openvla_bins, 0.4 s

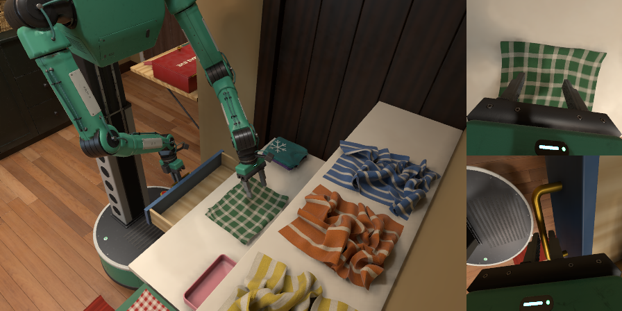R -247 122 1546, 22 85 48, 75 17 -64, 16. L 88 124 1282, 25 87 43, -69 47 -56, 70. Base. Camera 1812, 3 -75 -66

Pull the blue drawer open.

105 116 141 134 124 132 38 128 128 128 128 128 128 163 128 128 128
